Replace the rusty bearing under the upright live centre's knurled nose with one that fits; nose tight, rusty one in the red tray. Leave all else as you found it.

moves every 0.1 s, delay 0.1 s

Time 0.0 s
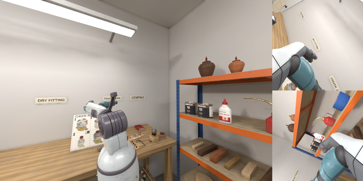C499 R597540309450483585586503551119t521486652i530630654m506630655e587655202 L451517386500488599600498499119t521513652i530370654m506370654e490638329 E545499

hold
R500498500e503497496 L498496500e536491486
R500493500e510490489 L498492499e579475465
R501487498e515481485 L502487498e579467461
R502482497e516475483 L504482497e551466470
R499476499e515470485 L500477499501499499500e532465480
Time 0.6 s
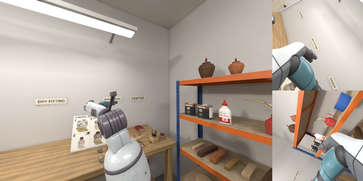C499 R598540309450483585586503551119t521486652i530630654m506630655e591653199 L451516386501489599600498499119t521514652i530370654m506370654e512632320 E545499

R497470501500500499500e515467489 L497473501e528460485
R498470501e514467491 L499472501e523460487
R500474500e509470491 L500474499e517465488
R501475499e506471491 L500475499e514467487
R500475499e505472491 L499476499e512468486
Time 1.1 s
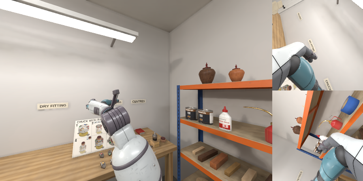C499 R599538311450483585586502551119t521486652i530630654m506630655e600650196 L453515388500488599600497499119t521514652i530370654m506370654e528625315 E545499

R499475499e504471491 L499476499e511468486
R499476500501500500500e502472491 L500477500e510469486
R500476500e502472491 L500476500501500500500e510468486
R500477500e502472492 L500476500e509468485
R500477499e501472492 L500477499e508468485
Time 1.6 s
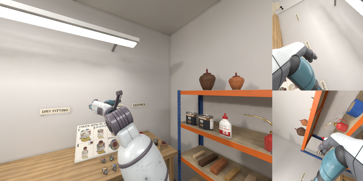C499 R602538314450482585586502551119t521486652i530630654m506630655e605648194 L455515391500487599600497499119t521514652i530370654m506370654e537622311 E545499

R500477499e500472491 L499479499500500499500e507469484
R500478500e500471490 L499479499e507468482
R499478500500500499500e499471489 L500479500e507467480
R500480500e498471488 L500479500e506467478
R501482500e497471486 L501480501e506466476
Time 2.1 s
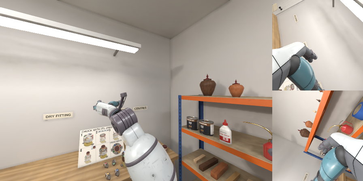C499 R607540318450482585586501551119t521486652i530630654m506630655e610647194 L460518395500487599600496499119t521514652i530370654m506370654e545619307 E545499

R501485500499500501500e496471484 L502483501e506467472
R501492501e494475482 L502490501499500501500e504471469
R502499502499500501500e496484486 L503498502e505480475
R502504502499500501500e499494492 L502502503499500501500e505490486
L502503503e503498497
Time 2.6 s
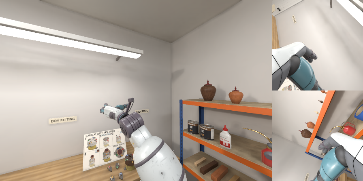C499 R613546325450482585586502551119t521486652i530630654m506630655e614646193 L466523402501488599600497499119t521514652i530370654m506370654e554616300 E545499

hold
hold
hold
hold
Ri501500500
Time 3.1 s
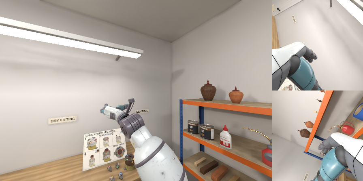C499 R613548325450483585586503551119t521486652i530630654m506630655e614646192 L467524402501488599600498499119t521514652i530370654m506370654e555615299 E545499

Ri502500500m502500500
Ri503500500m503500500
hold
hold
hold
hold
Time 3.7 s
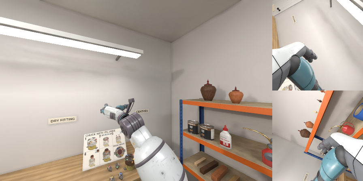C499 R613548325450483585586503551119t521486652i533629654m509630655e614646192 L467524402501488599600498499119t521514652i530370654m506370654e555615299 E545499

hold
hold
Li501500500
Li502500500m501500500
Li503500500m503500500
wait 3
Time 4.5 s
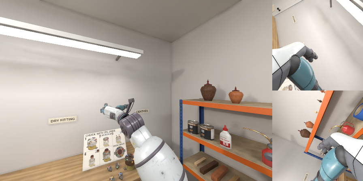C499 R613547325450483585586503551119t521486652i533629654m509630655e614646192 L467524402501488599600498499119t521514652i533371654m508370654e555615299 E545499

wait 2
B502501501
B507504505
B515509511
B523515517
B532521523
B540527528
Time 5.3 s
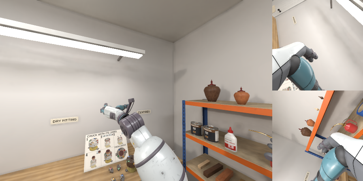C499 R613547325450482585586503551119t521486652i533629654m509630655e615646196 L467523402501488599600498499119t521514652i533371654m509370654e555615303 E545499

B546531533
B551534537
B555537540
B558539542
B559540543
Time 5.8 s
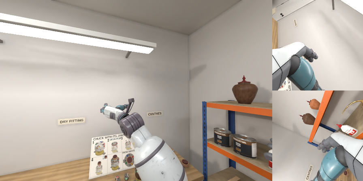C499 R613547325450483585586503551119t521486652i533629654m509630655e614646192 L467524402501488599600498499119t521514652i533371654m509370654e554615299 E545499

B560541544
L499500500 B559541544
B557539542
B554536540
B550533536
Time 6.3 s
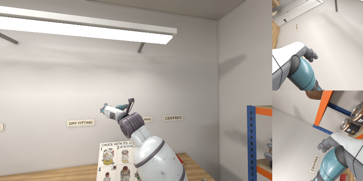C499 R613548325450483585586503551119t521486652i533629654m509630655e614646191 L467524402501489599600498499119t521514652i533371654m509370654e554615298 E545499

B545530532
B539526528
B531521523
B523515517
B514509510
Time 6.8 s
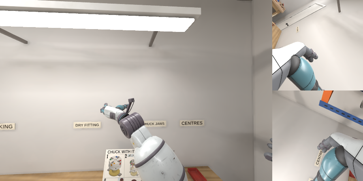C499 R613548325450483585586503551119t521486652i533629654m509630655e614646191 L467524402501489599600498499119t521514652i533371654m509370654e554615297 E545499

B506503505
hold
hold
hold
hold
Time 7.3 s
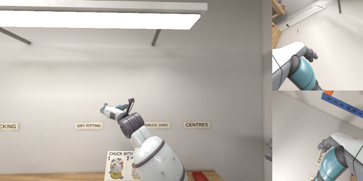C499 R613547325450483585586503551119t521486652i533629654m509630655e614646192 L467524402501488599600498499119t521514652i533371654m509370654e555615299 E545499

hold
B500500500 E492508
E468530
E435562
E401594
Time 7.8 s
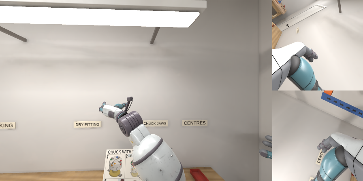C501 R610547328447483583584503554119t521486652i533629654m509630655e615645195 L461523401497488599600498502119t521514652i533371654m509370654e552614300 E543501

E379615
E374620
E388607
E419578
hold
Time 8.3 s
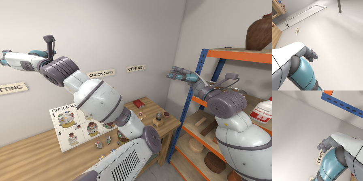C531 R540535372411483542543503590119t521486652i533629654m509630655e615633262 L375511354445488583583498555119t521514652i533371654m509370654e506602317 E511531

hold
hold
hold
hold
hold
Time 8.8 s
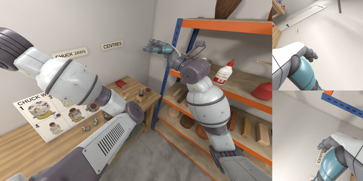C540 R516531377405483528528503596119t521486652i533629654m509630655e608630281 L357508333432488573573498568119t521514652i533371654m509370654e492599318 E502540

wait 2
L500499500
L500498500501500500500
L499497500502501500500e495502501
L499496501502501501500e492504501
L498495501502501501500e490505502
L498493502503502501500e488505503
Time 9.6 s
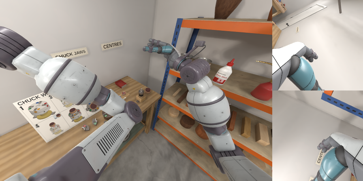C540 R516531378405483528528503596119t521486652i533629654m509630655e608630281 L357506334433486573574497567119t521514652i533371654m509370654e490599318 E502540

L498491502504502501500e486505503
L499490502505503501500e485505503
L499490502505503501500e483506503
L499489503505503502500e480507503
L498487503505503502500e478508503
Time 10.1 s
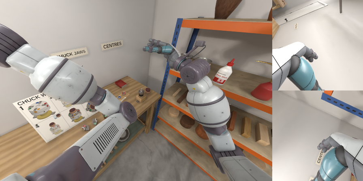C540 R516531377405483528528503596119t521486652i533629654m509630655e608630281 L356501335437479575577493563119t521514652i533371654m509370654e483602320 E502540

L499485504506504502500e475507503
L499484504506505502500e473507503
L500484505506506503500e472509502
L501484506506506503500e470509501
L502483507506507503500e468509501
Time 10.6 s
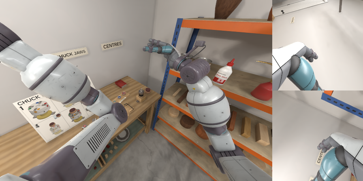C540 R516531377405483528528503596119t521486652i533629654m509630655e608630281 L356493337444469576582490556119t521514652i533371654m509370654e470605321 E502540

L503483507505507503500e466508500
L504482508505507503500e463508499
L506482509505508503500e462508498
L507483511504509503500e460508497
L508484512503510503500e458507496
